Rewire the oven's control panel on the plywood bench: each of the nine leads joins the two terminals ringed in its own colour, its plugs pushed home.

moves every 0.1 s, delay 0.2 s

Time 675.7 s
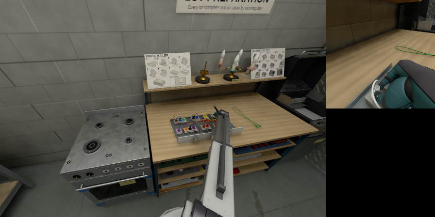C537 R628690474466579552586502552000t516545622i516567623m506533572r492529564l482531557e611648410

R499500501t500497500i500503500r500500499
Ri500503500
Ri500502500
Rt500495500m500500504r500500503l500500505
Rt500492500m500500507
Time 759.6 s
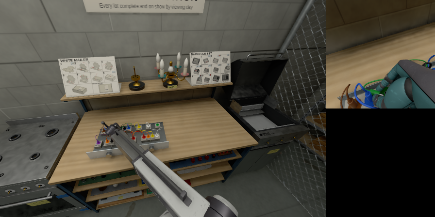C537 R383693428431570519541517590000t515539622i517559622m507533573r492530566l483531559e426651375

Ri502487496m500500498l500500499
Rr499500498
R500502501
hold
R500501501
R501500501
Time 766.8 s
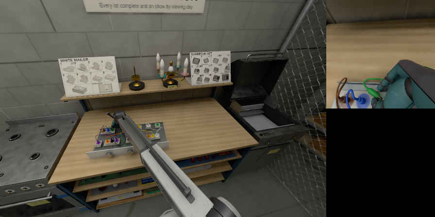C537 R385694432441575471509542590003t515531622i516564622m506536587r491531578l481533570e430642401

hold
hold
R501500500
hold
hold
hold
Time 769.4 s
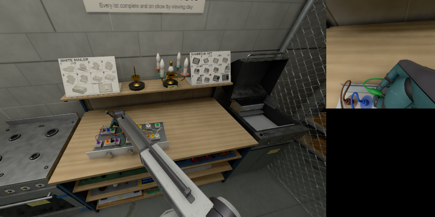C537 R385688432440575472509541591000t514537621i517559622m507531573r492528566l483531557e431638400

R510462499507499503500i501491498m500501498r500501498
R512458498508499503500
R513456498509498503500
R513455497509498503500
R513455496510498503500
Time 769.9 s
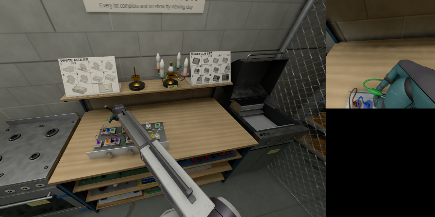C537 R389670432437575479506531595000t514537621i517559622m507532570r492529565l483531556e436627396

R513456495510499502500
R513456495510499502500
R512456495510498503500
R513457494509498503500
R513457492510498502500
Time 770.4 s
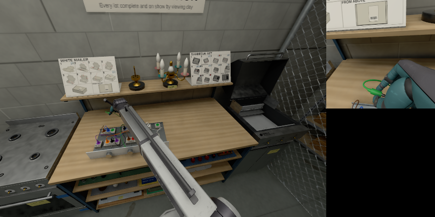C537 R395646430435575492502513599000t514537622i517559622m507533570r492529565l483531556e444610387

R513457491510499502500
R513458490510499503500
R512462491509499502500
R511466493508499502500
R508475494506499502500
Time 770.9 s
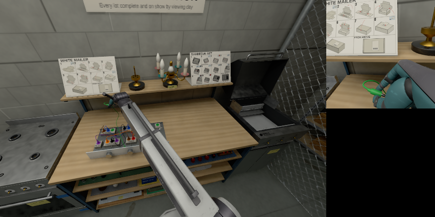C537 R402621425432573505499493600000t514537622i517559622m507533570r492529565l483531556e454594376

R506483496504499501500
R504490499
R502496501501500501500
R501500501
hold
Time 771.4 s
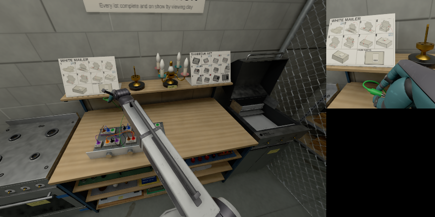C537 R405613423431571509498486599000t514537622i517559622m507533570r492529565l483531556e457589372

hold
hold
hold
hold
hold
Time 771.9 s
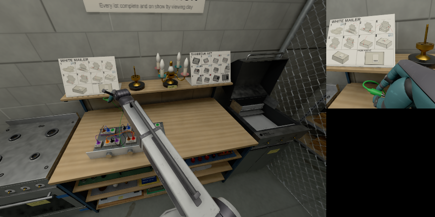C537 R405613423430571509498485599000t514537622i517559622m507533570r492529565l483531556e457589372

R505492495502500500500
R508483489505499500500
R512475482507499501500
R514470479508499502500
R515466477509498502500
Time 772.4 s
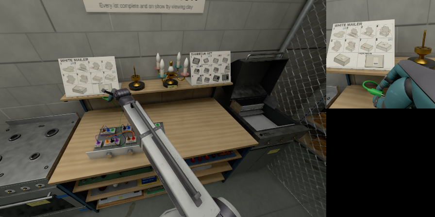C537 R408607418430570513497479598000t514537622i517559622m507533570r492529565l483531556e460586366

R515466477510498502500
R514467478510499502500
R514466478510499502500
R514466479509499502500
R514465481509499502500
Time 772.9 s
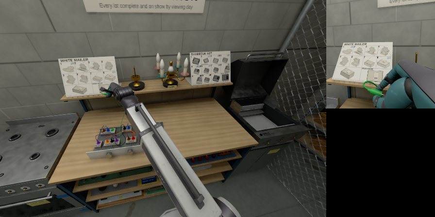C537 R414590407428565523496463593000t514537622i517559622m507533570r492529565l483531556e467579354

R513464482510499503500
R512464482510499503500
R512464482510499502500
R512463483511499502500
R511462486510499503500
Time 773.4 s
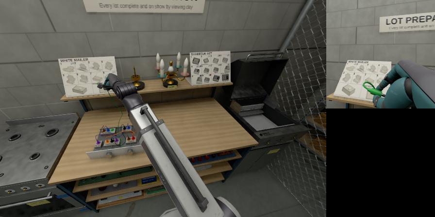C537 R421568396425557534496445584000t514537622i517559622m507533570r492529565l483531556e476569340

R510461488510500503500
R508460491510500503500
R507460494510500502500
R507459495509501503500
R507459496508501503500
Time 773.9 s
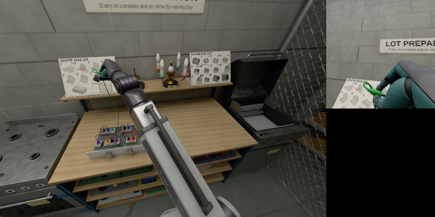C537 R425547389423547543498430572000t514537622i517559622m507533570r492529565l483531556e480559334

R506462496507500503500
R506466497505500503500
R506472498504500503500
R505478499503500503500
R503483500
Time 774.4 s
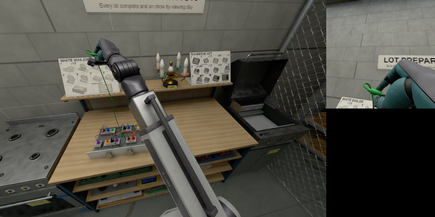C537 R428527387422538549502423563000t514537622i517559622m507533570r492529565l483531556e481547332

R502488501501500501500
R502494501
hold
R501500502500500501500
R501500502
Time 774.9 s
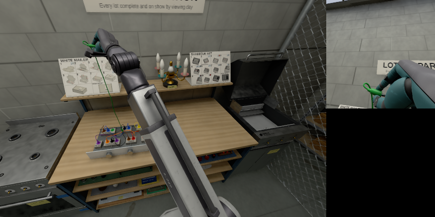C537 R429522386421536550504422562000t514537622i517559622m507533570r492529565l483531556e481544332

hold
hold
hold
R502500503
R502501503
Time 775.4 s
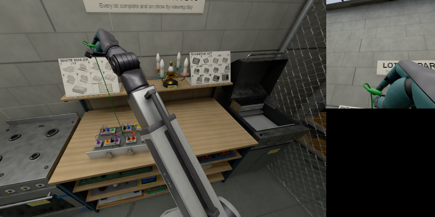C537 R429522386421535550504421562000t514537622i517559622m507533570r492529565l483531556e481544332

hold
hold
hold
hold
hold
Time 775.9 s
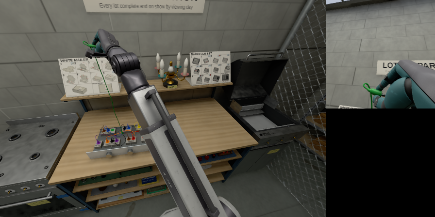C537 R429522386421535550504421562000t514537622i517559622m507533570r492529565l483531556e481544332

hold
hold
hold
hold
hold
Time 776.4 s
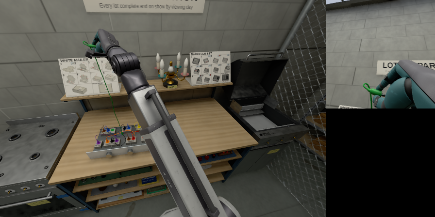C537 R429522386421535550504421562000t514537622i517559622m507533570r492529565l483531556e481544332

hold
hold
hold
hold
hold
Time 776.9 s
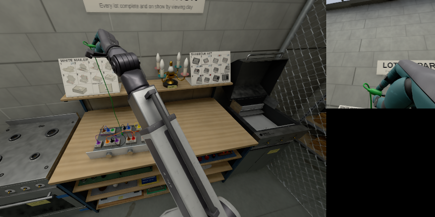C537 R429522386421535550504421562000t514537622i517559622m507533570r492529565l483531556e481544332

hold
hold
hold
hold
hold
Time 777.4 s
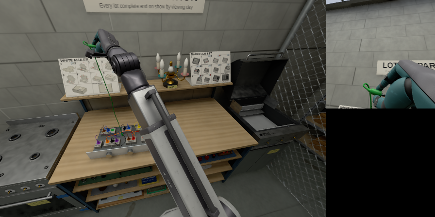C537 R429522386421535550504421562000t514537622i517559622m507533570r492529565l483531556e481544332

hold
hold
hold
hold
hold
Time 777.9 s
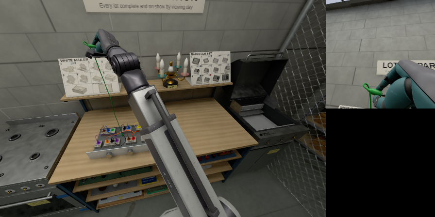C537 R429522386421535550504421562000t514537622i517559622m507533570r492529565l483531556e481544332

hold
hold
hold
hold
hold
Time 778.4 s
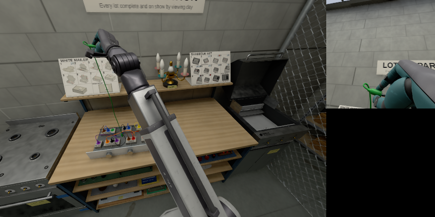C537 R429522386421535550504421562000t514537622i517559622m507533570r492529565l483531556e481544332

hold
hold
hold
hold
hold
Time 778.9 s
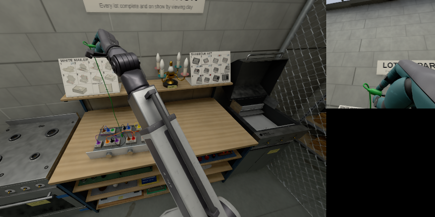C537 R429522386421535550504421562000t514537622i517559622m507533570r492529565l483531556e481544332

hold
R509500506500502500500
R518500511500504500500
R525500515500505500500
R527500517500505500500
R527501518500505500500
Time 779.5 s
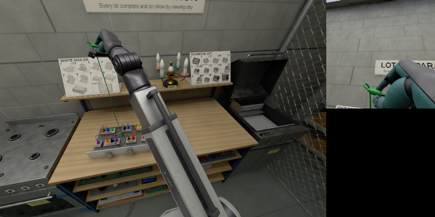C537 R432522388422535552506421562000t514537622i517559622m507533570r492529565l483531556e483544333

R528501519500506500500
R530501521500507499500
R534500523500507499500
R541501526499509500500
R547502529499510500500
